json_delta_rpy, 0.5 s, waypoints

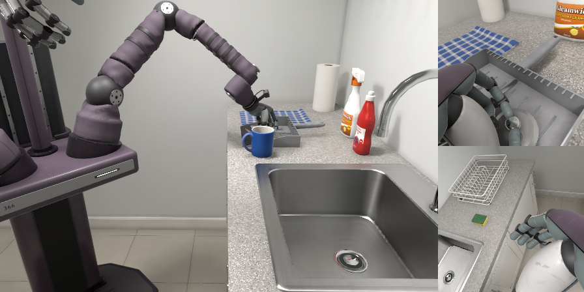R 459 -16 1386, 22 72 -66, 75 -56 -36, 114, tips 15 -24 137, 21 109 141, 4 109 141, -13 110 136, -28 111 118. L 349 732 943, 43 14 -89, 30 -95 -1, 5, tips 16 -26 122, 17 -56 122, 7 -37 66, -9 -36 58, -23 -35 52. Camera 1041 -229 1383, -67 63 -39, 69 72 -1

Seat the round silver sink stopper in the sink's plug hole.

{"right": {"position": {"x": -0.2, "y": -0.5, "z": 0.1}, "rotation": {"roll": 0.1, "pitch": 0.0, "yaw": 0.0}}, "left": {"position": {"x": 51.0, "y": -32.1, "z": 94.7}, "rotation": {"roll": -0.6, "pitch": 0.0, "yaw": -8.3}, "grip": 0.00, "thumb": {"thumb_x": 0.3, "thumb_y": -7.7, "thumb_z": -2.8}, "index": {"index_x": 0.5, "index_y": 8.4, "index_z": -4.0}, "middle": {"middle_x": 0.0, "middle_y": 0.1, "middle_z": 0.0}, "ring": {"ring_x": 0.0, "ring_y": 0.1, "ring_z": 0.0}, "little": {"little_x": 0.1, "little_y": 0.1, "little_z": 0.0}}}
